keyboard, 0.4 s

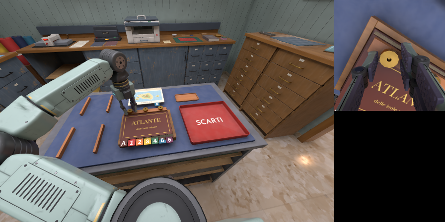R -191 400 410, 0 100 0, 76 0 65, 33. Base. Camera 1351, 0 71 71, 100 0 0

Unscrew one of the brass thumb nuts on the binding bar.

> a1 f1 e51
